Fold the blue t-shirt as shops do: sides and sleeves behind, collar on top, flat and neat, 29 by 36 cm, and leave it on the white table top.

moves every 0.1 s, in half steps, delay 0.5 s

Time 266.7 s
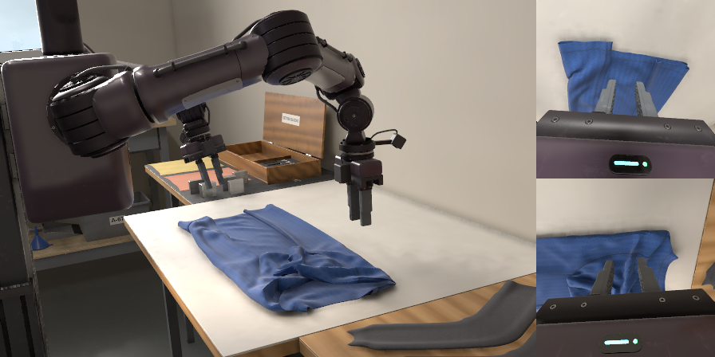C513 R540593545500600500533500406034e505504482 L459597658525595483585487551028e372508653

L573496374481524487500e572576500
L574484363484528488500e585564497
L570474359487532488500e597552492
L562466355492536488500e606540487
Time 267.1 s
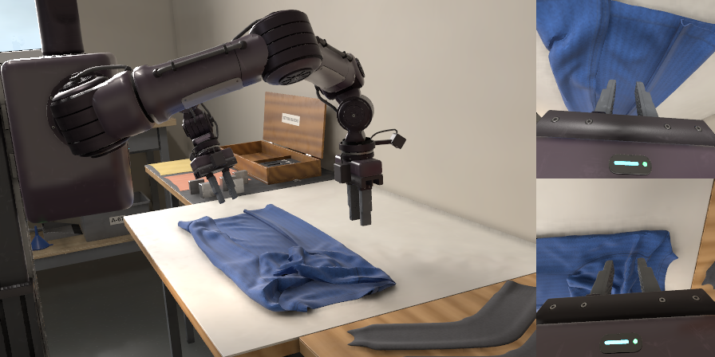C513 R540593545500600500533500406034e505504482 L469604642532588465586489550028e374525655

L552460353497540487500e615522482
L541458355502542487500e618504476
L529458360508544488500e620488469
L517460365511544488500e619476462
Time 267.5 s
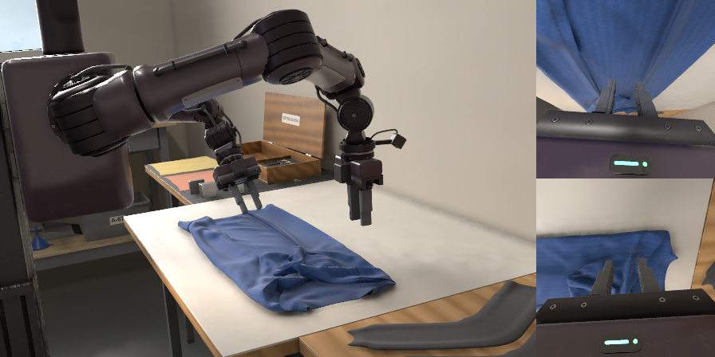C513 R540593545500600500533500406034e505504482 L486603615532579447592487536028e389542655

L507464374516544488500e615462455
L496468384521546487500e608450447
L488476396521544487500e596446442
L480486408522542489500e583444437
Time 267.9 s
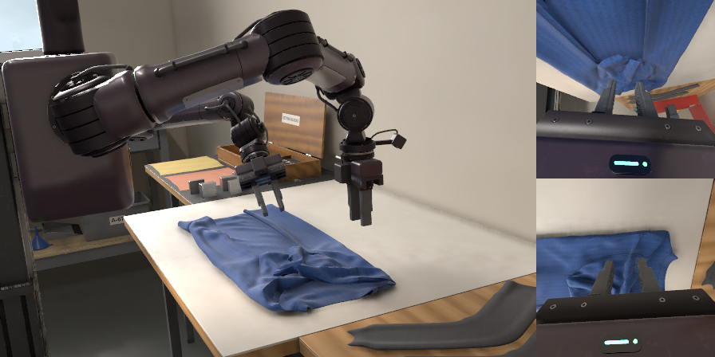C513 R540593545500600500533500406034e505504482 L497597587523574437597480511028e413547652

L477492419522542489500e577438433
L475498432523540490500e567440431
L474504443523536490500e553442430
L475506453523532490500e543442430
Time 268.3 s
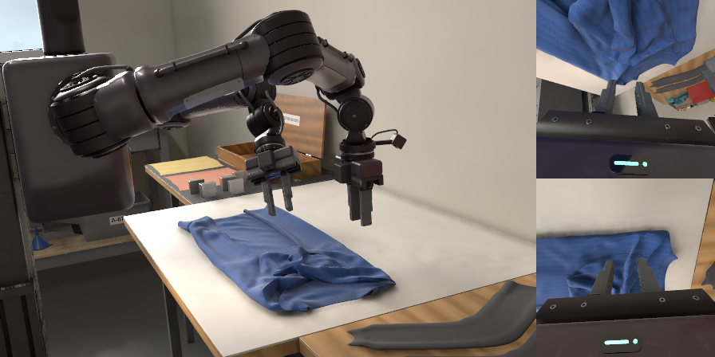C513 R540593545500600500533500406034e505504482 L500589558508579440593472476028e438539642

L477508464523530490500e536450431
L478512474525530492500e530458431
L481512482522526491500e521456436
L485512489522522491500e514456443
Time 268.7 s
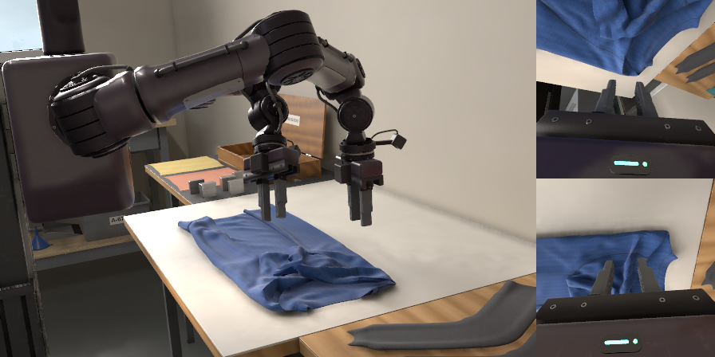C513 R540593545500600500533500406034e505504482 L496586539498588453577472442028e455525628

L488510495520520493500e511464445
L490510498519516494500e507472454
L493510501516514494500e504476459
L494506502513512494500e502480466
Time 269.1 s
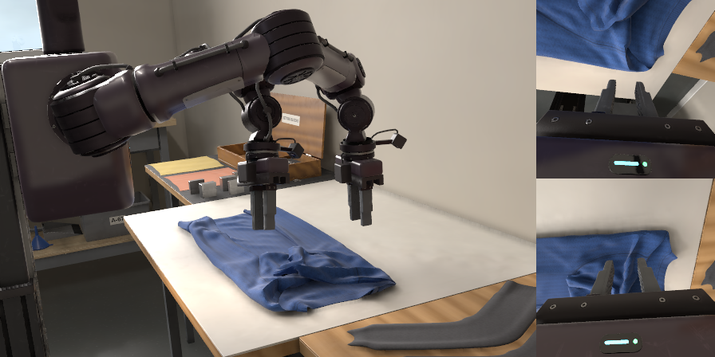C513 R540593545500600500533500406034e505503482 L491589529494596474555482419028e463514612

L494504502510508496500
L495504504509506498500
hold
L498500501502502499500
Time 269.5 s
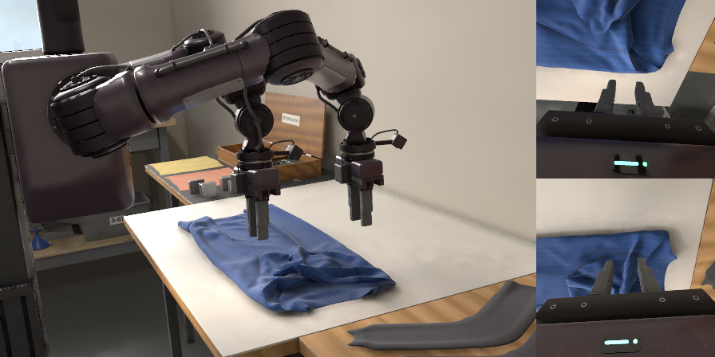C513 R540593545500600500533500406034e505504482 L489592527497599490541493409028e466506601

hold
hold
hold
hold
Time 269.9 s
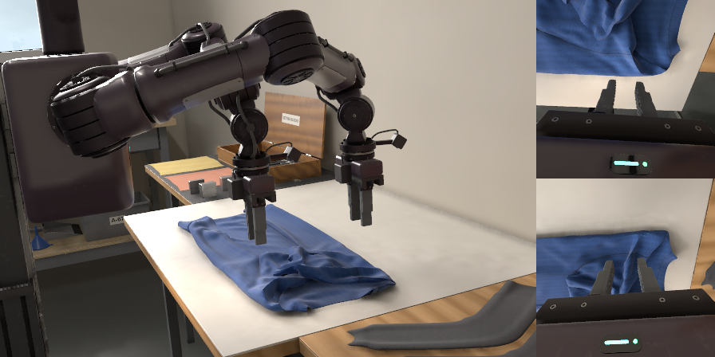C513 R540593545500600500533500406034e505504482 L488593527499600499534500406028e466502594

L496498501
L495498504
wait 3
B500495501
B500484503
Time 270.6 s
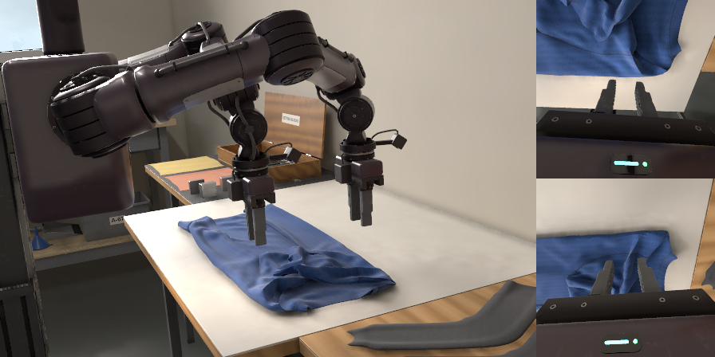C513 R540593545500600500533500406034e505504482 L488593527500600500533500406028e466502594

B501470506
B501459508
B501455509
B501459508
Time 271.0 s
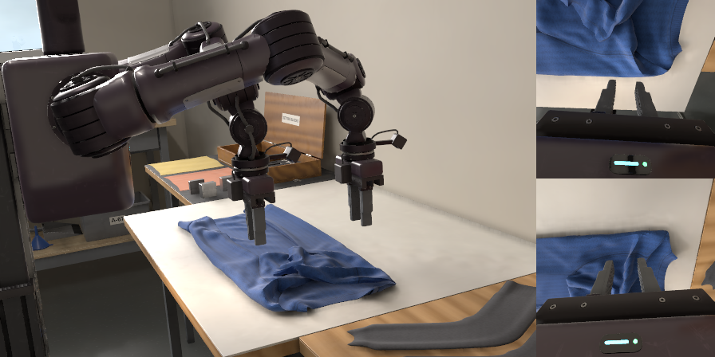C513 R540593545500600500533500406034e505504482 L488593528500600500533500406028e466502594

B501469506
B501484504
hold
hold
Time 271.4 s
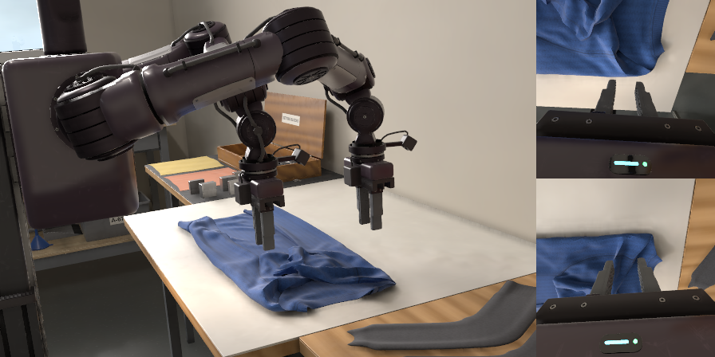C513 R545593535500600500535500406034e510504473 L493593517500600500535500406028e469502585

hold
hold
hold
hold
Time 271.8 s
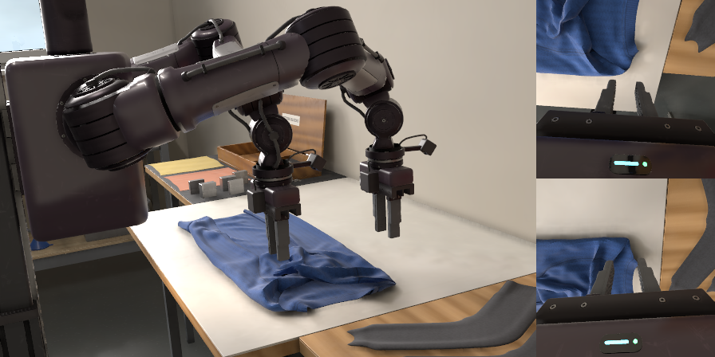C513 R549593525499600501537501407034e516504463 L498593506500600501537501407028e473502574

hold
hold
hold
R497500500500500500504 L497500500500500500511
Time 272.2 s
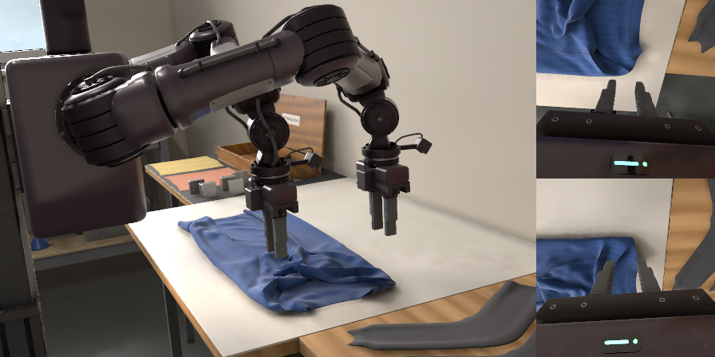C513 R549593527500600500537500407034e516504463 L497593508500600500537500407028e473502574

R499508498 L497508497
R500516497 L497516497e501498494
R500522497 L496522498e501498492
R497526497 L496526498e502500490
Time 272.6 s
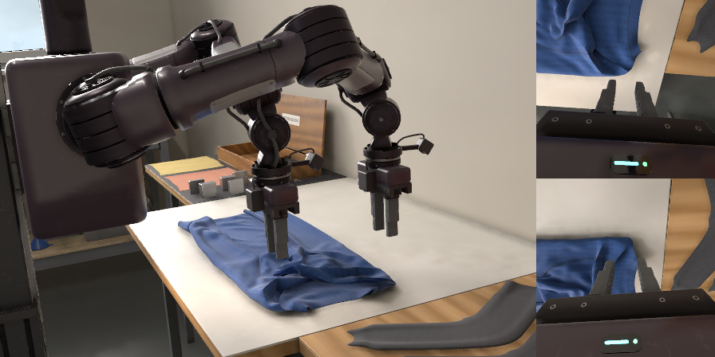C513 R549593527500600500537500407034e516504463 L497593508500600500537500407028e473502574

R497528497 L496530498e504508492
R500530497 L497530497
R500532497 L496532498
R500532500 L497534497
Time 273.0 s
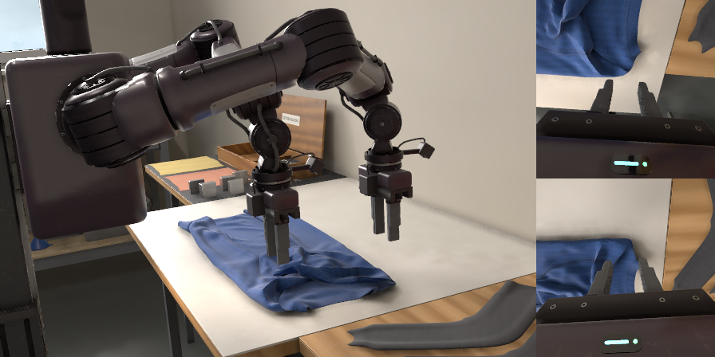C513 R549596526500600500537500407038e517505463 L497596507500600500537500407039e473502573

R500534500 L497534500
R499534498 L496534498
R497532500 L496534498e506528498
R498530501 L497532500e506530501
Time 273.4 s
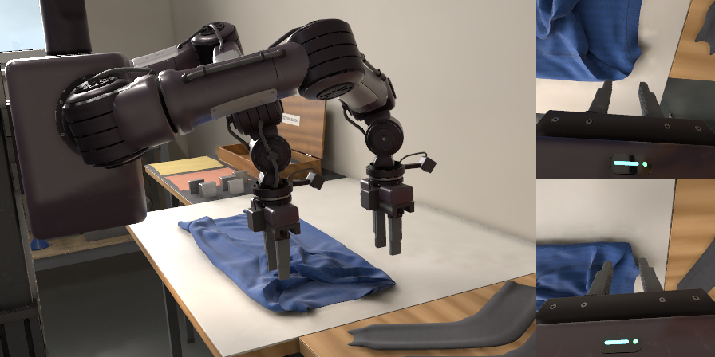C513 R550603526499600500537500407038e517508463 L497603506500600500537500407039e474504570

R498528501 L497528500
R497528500 L496526501
R497524500 L498524501
R497518500 L498520501
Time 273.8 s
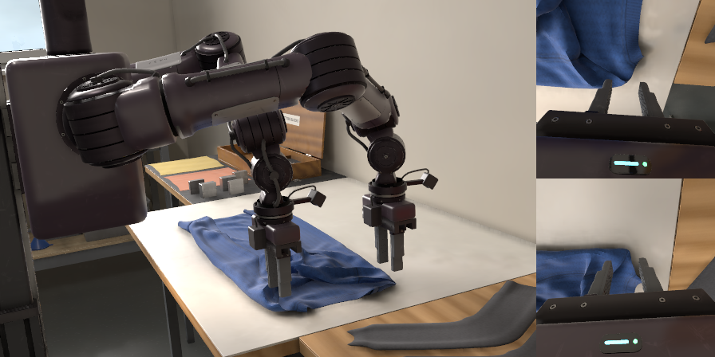C513 R550611525499600500537500407038e518513464 L497611506500600500537500407039e475508569

R497510500 L497510500
hold
hold
hold
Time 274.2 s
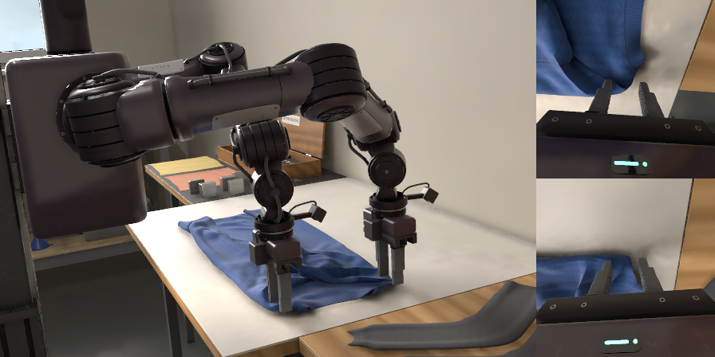C513 R550617525499600500537500407038e518516466 L497617506500600500537500407039e476514568

hold
hold
R497498503
hold
R497500503
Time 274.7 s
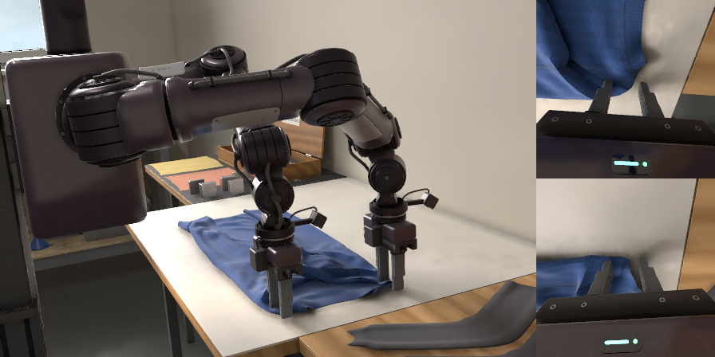C513 R550619525500600500537500407038e518518466 L497619505500600500537500407039e476515567

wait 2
R496500501499500498497 L497500503499500498497
L497502503
L498502501500500500496
R497500500500500500496 L498500501
R497500500
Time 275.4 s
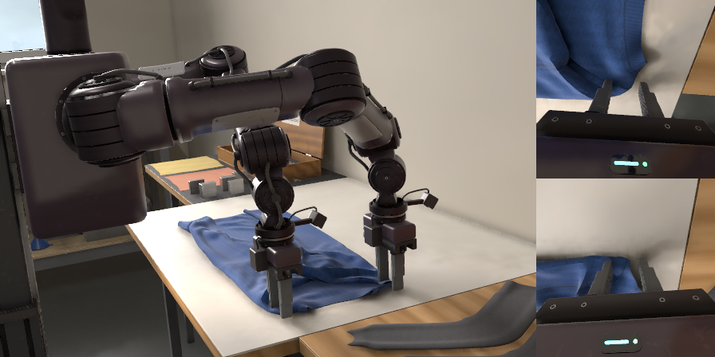C513 R550620526500600500537500407038e518518466 L497619506500600500537500407039e476515567

R496500501500500500497 L497500503500500500497
R497498503
R497498503500500500497 L497500503499500498497
R497500503
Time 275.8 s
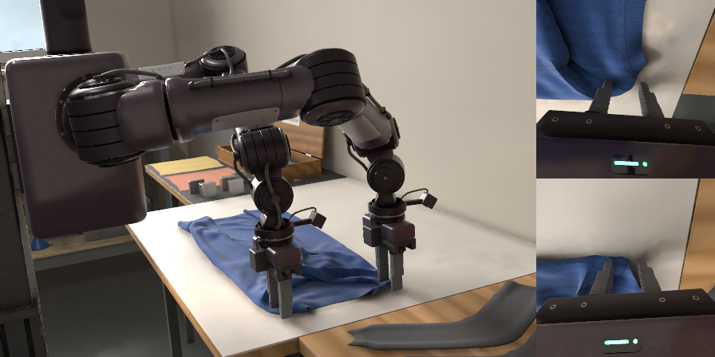C513 R550620526500600500537500407035e518518467 L497620506500600500537500407039e476516568

R497500503500500500497 L497498503500500500497
R497498503 L495500504
R497498503499500498497 L497500503500500500497
R495500504 L498500504
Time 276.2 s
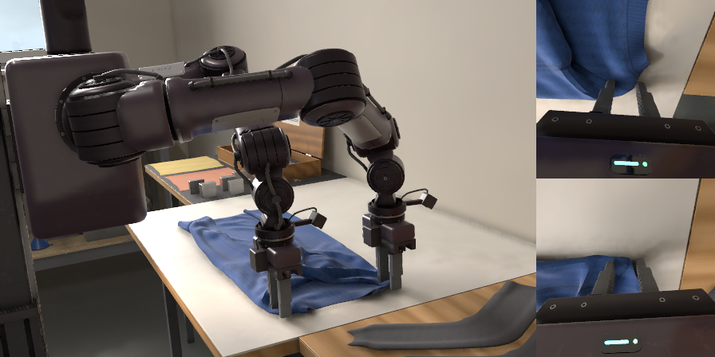C513 R550620526500600500537500407031e518518467 L497620506500600500537500407032e476516568

R495500504500500500497 L498498504499500498497
L495500504
R497500503500500500497 L497500503500500500497
L497500503
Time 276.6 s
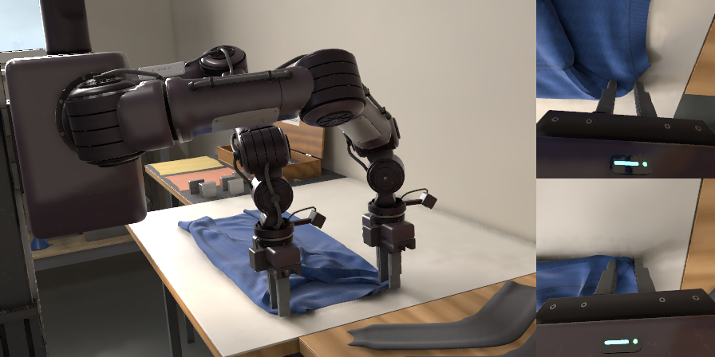C513 R550620526500600500537500407025e518518467 L497620506500600500537500407026e476515568

R497498503500500500497 L497500503500500500497
hold
R497500503500500500497 L497500503500500500497
R497500503 L495498504
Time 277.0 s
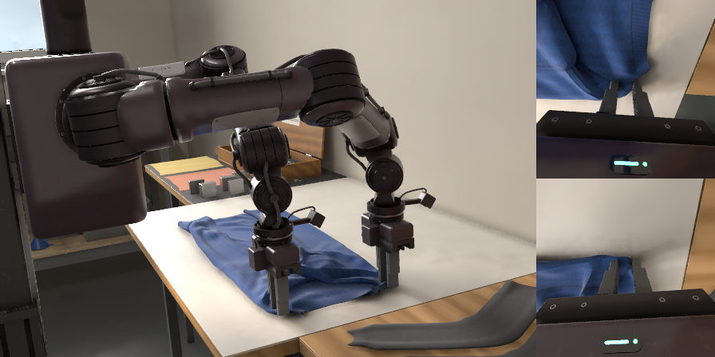C513 R550620527500600500537500407019e518518467 L496620507500600500537500407020e476515569

R495500504499500498497 L495498504500500500497
L497500503
R496500501500500500497 L497500503499500498497
R496500501 L498500504
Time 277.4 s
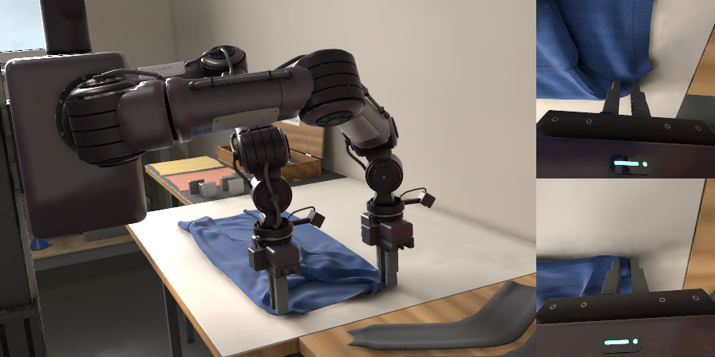C513 R549619527500600500537500407014e518518468 L496620507500600500537500407014e476515569

R497500503
R497500503 L497500503
R497500503 L495500504
R495500504
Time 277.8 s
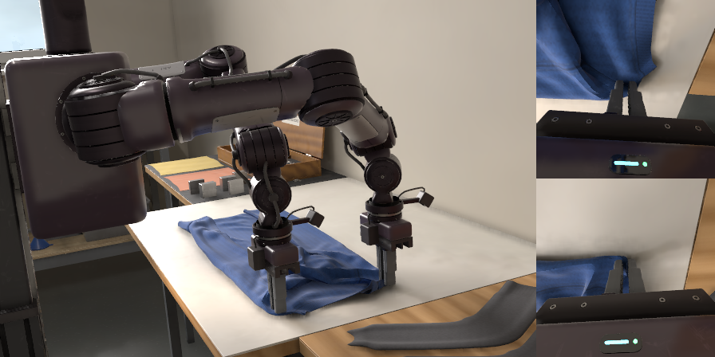C513 R549619528500600500537500407007e518518468 L496620508500600500537500407007e476515570

L498500504
L498500504
R497500503
R495500504 L495498504
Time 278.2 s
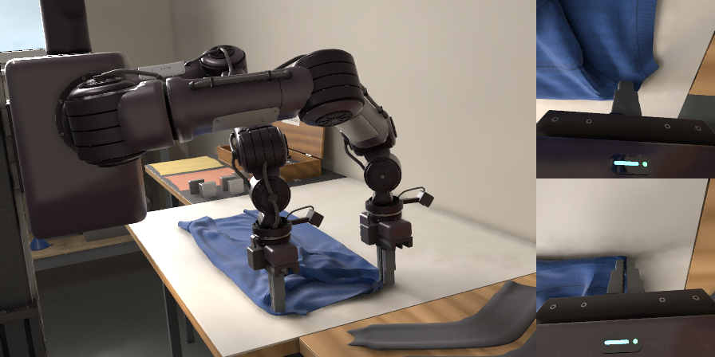C513 R549619528500600500537500407003e518518469 L496620508500600500537500407000e476515571

hold
R495500504 L497500503
L497500503
hold
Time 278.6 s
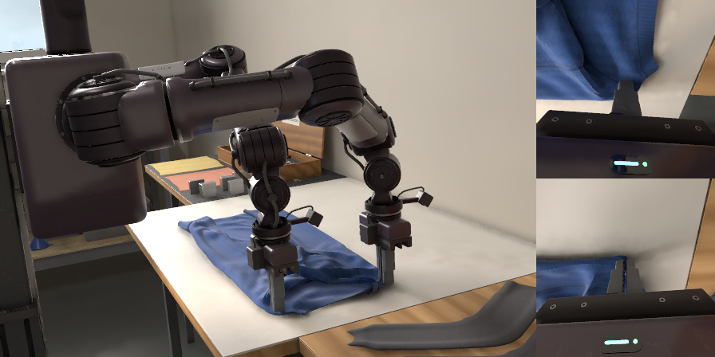C513 R549619529500600500537500407003e518518469 L496620509500600500537500407000e476515571

hold
hold
hold
hold
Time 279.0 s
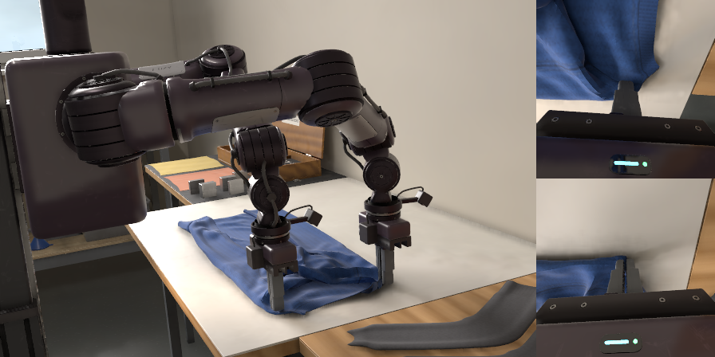C513 R549619529500600500537500407003e518518469 L495620509500600500537500407000e476515572

L498496501503500500500
L498492501
L498488501501498502500
L497488503501498502500
L498492501503500500500
hold
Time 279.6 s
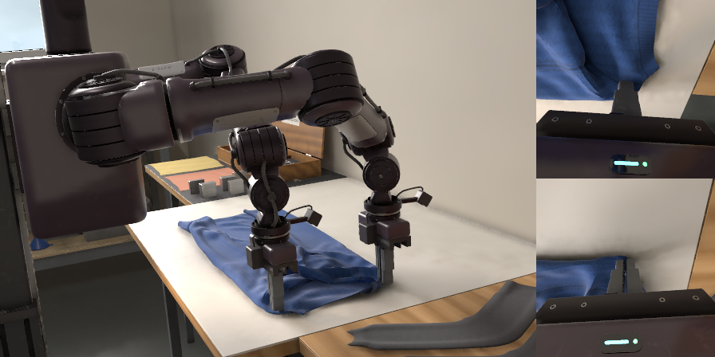C513 R549619529500600500537500407003e518518469 L495620509500600500537500407000e476515572

hold
hold
L499496498501500502536
L500492497504500502500
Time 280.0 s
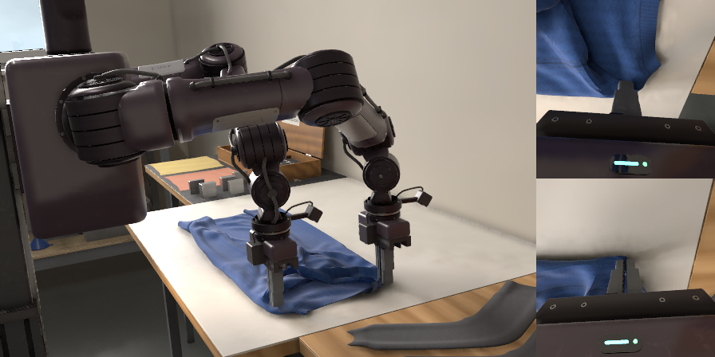C513 R549619530500600500537500407003e518518469 L495618510499600502537502407000e476514571

L501492494504500502500
L501494494504500502500
L502496493507500502500
L501498492507500502500
L501500492507500502500
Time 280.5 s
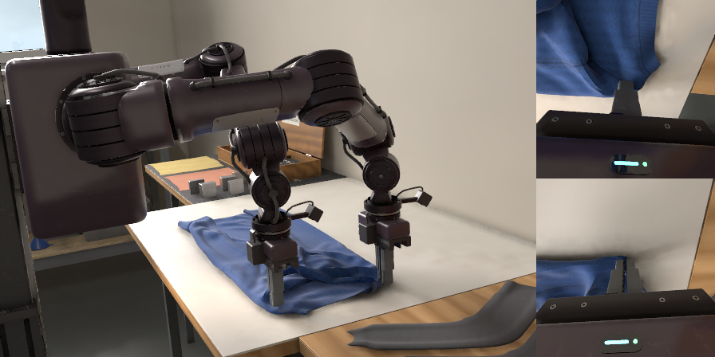C513 R549619530500600500537500407003e518518469 L495617509499600503537503407000e476514570

L502504493508500504500
L501508494
L499508498503500500500
L497508503
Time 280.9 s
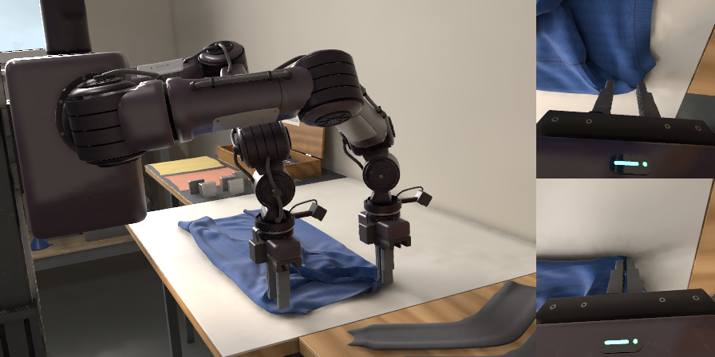C513 R549619530500600500537500407003e518518469 L496616508497600507537508407036e476513565

L497510503
L498510501
L497508500
L497504500
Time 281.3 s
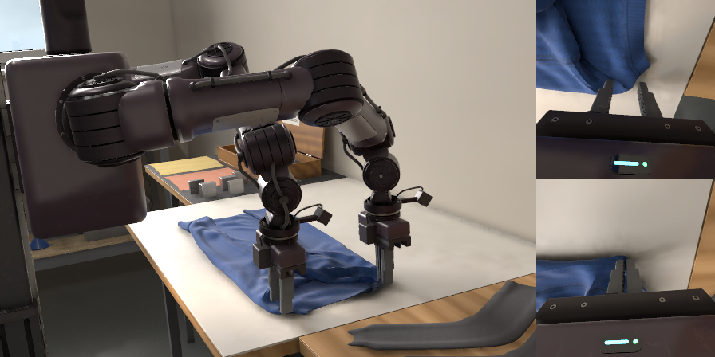C513 R549619529500600500537500407003e518518469 L497617506495599512537513408036e477514559

hold
L498500501
hold
L498500501500500500497
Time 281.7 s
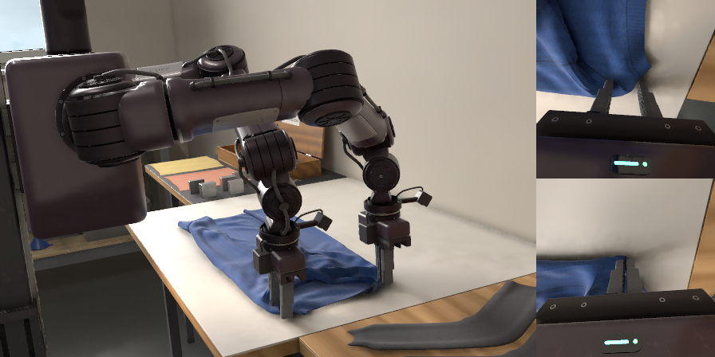C513 R549619529500600500537500407003e518518469 L497619506495599512537514408036e477515558

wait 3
L498500501500500500497
hold
L496500501500500500497
hold
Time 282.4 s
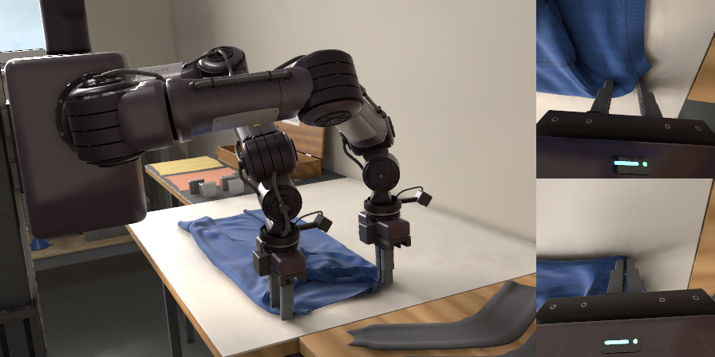C513 R549619529500600500537500407003e518518469 L497620506495599512537513408036e477516558

L498500501500500500497
hold
L498500501499500498497
hold
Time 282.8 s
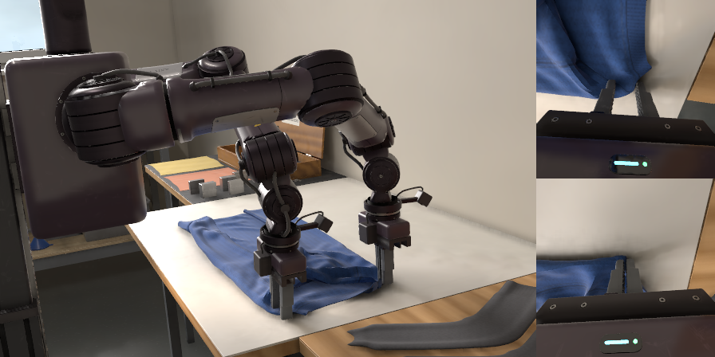C513 R549619529500600500537500407003e518518469 L497620506495599512537514408027e477516558

L496498501500500500497
hold
L497500500500500500497
hold
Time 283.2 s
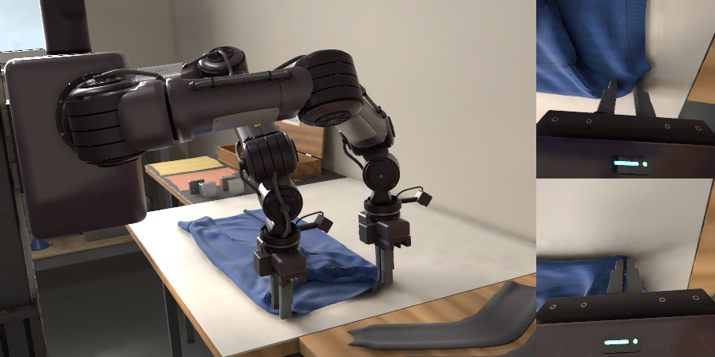C513 R549619529500600500537500407003e518518469 L497620506495599513537514408021e477516557

L498500501500500500497
hold
L498500501500500500497
hold
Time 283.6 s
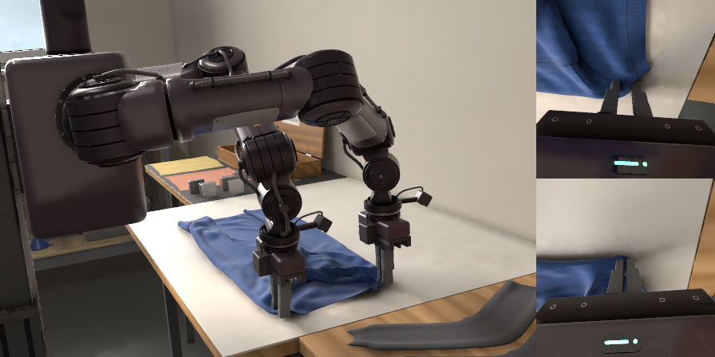C513 R549619529500600500537500407003e518518469 L497620506495599512537514408015e477516558

L498500501499500498497
hold
hold
hold
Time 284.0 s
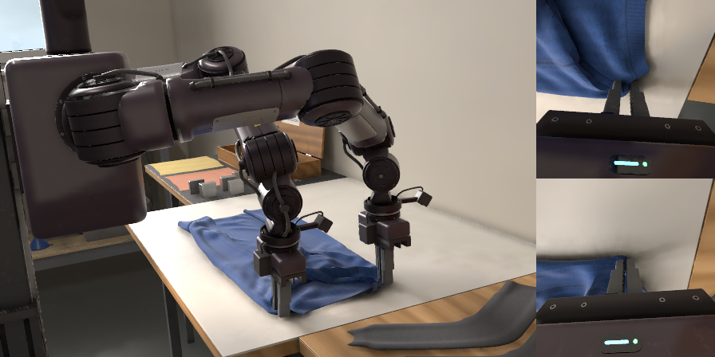C513 R549619529500600500537500407003e518518469 L497620506495599513537514408009e477516558

hold
L497500503
hold
L497500503
